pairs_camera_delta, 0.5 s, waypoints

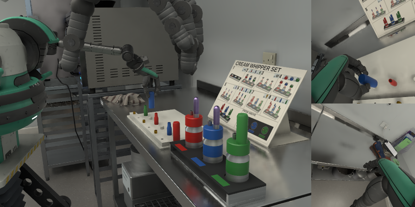R -28 -43 286, 3 97 24, 99 1 -14, 96, tips 15 -12 123, 21 106 124, 4 106 125, -13 107 122, -28 104 102. L -19 -41 1345, 3 97 25, -78 18 -59, 18, tips 15 -29 124, 24 -62 125, 5 -63 125, -10 -40 62, -21 -39 56. Base. Camera 426, -3 -97 -25

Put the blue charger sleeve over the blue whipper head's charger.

R: position x=+1 y=+0 z=+0 | L: position x=+39 y=-28 z=-118 rotation rx=-0.6 ry=-6.8 rz=-1.9 grip=-15 thumb thumb_x=+3 thumb_y=-24 thumb_z=-8 index index_x=-2 index_y=+12 index_z=-4 middle middle_x=+0 middle_y=+12 middle_z=-5 ring ring_x=+0 ring_y=+0 ring_z=-4 little little_x=+0 little_y=+0 little_z=-3 | base forward=+0 left=+0 turn_left=+0.0
